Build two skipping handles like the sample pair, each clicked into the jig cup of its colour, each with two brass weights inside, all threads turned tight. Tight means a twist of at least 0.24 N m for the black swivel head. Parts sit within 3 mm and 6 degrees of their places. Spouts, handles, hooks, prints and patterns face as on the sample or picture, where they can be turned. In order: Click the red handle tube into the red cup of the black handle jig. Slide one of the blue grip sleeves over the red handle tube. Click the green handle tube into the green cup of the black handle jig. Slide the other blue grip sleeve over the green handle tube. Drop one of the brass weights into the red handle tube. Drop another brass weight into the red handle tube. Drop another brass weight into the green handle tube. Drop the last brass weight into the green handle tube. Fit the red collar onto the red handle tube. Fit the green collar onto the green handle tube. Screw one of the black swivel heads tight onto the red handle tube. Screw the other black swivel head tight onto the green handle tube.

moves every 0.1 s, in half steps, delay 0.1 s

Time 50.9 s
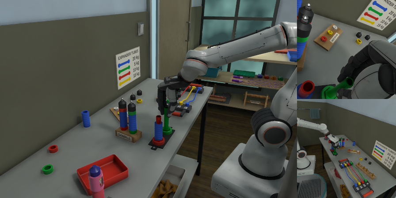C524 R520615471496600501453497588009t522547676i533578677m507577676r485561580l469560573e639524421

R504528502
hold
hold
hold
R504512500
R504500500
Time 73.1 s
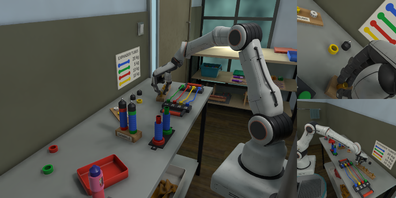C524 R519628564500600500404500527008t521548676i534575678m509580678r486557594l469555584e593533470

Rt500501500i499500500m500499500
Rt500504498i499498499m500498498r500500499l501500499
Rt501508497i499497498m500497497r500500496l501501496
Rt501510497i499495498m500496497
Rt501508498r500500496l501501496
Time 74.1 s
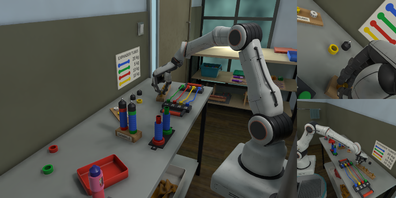C524 R519628564500600500404500527004t521550676i533574677m508578678r486558585l470558577e594533469

R500450485r499501497l500501497
R500442467500498500500
R497442439500494500500t501507498m500496498r499502498
R495448419501490498500i499496499m500495498r500502498l500500499
R494452405501486498500t500508498
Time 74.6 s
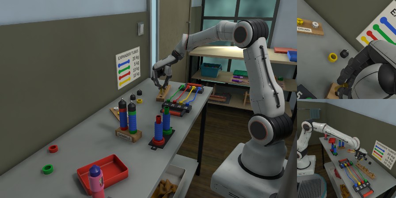C524 R518613552500600501403499523004t521551676i533574678m508578678r486560581l469559573e597527458

R494456401500482500500r500502498
R494462401498478499500m500495498
R495464399498478499500t501508498m500494498
R495464399498478499500
R493466398498478499500
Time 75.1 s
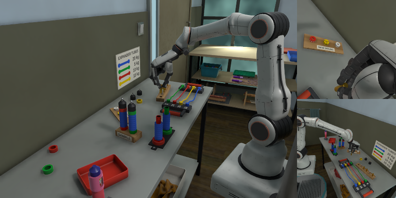C524 R517603528499600503400499507003t521551676i533573678m509578678r486561579l469559572e604521440

R493468398498478499500
R495470399498478499500
R496472397498478499500
R493474398500478500500
R493474398499476502500
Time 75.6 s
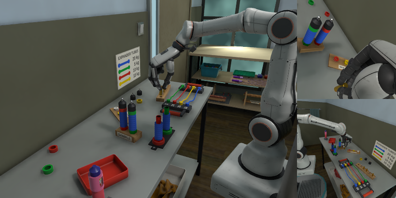C524 R514595497499600504401500485003t521551676i533573678m509578678r486561579l469559572e613520426

R494474396497476501500
R494478396498478499500
R494480396498480499500
R494482396497480501500
R494486401497482501500
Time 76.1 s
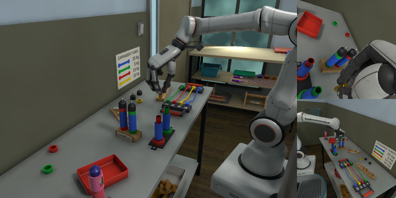C524 R513589472498600505406500467003t521551676i533573678m509578678r486561579l469559572e624521418

R493494407497488501500
R495502419497494501500
R497516444497496501500
R500528467
R499528487
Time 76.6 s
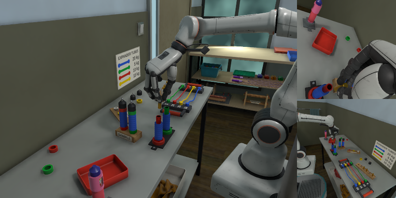C524 R511591451497600505409500459003t521551676i533573678m509578678r486561579l469559572e632523417

R500522496
R501514503
R501504503
hold
Rt499508498
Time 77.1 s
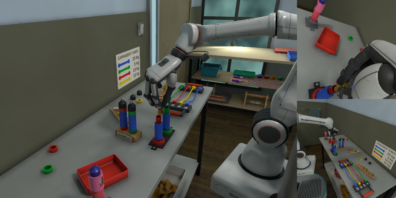C524 R511595450497600504409499459003t521551676i533573678m509578678r486561579l469559572e632523417

hold
hold
hold
R501500503
hold
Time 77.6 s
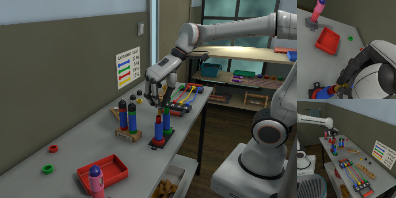C524 R511595450497600504409499459003t521551676i533573678m509578678r486561579l469559572e631523417

hold
hold
R499500497502500496500
R495500496503500493500
R495500496503500493500
R497500497
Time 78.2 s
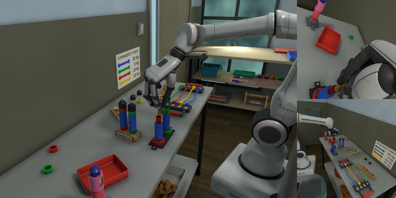C524 R511595450501600505409503459003t521551676i533573678m509578678r486561579l469559572e630522418

R499500497501500498500
hold
hold
hold
R501502503
R500504504
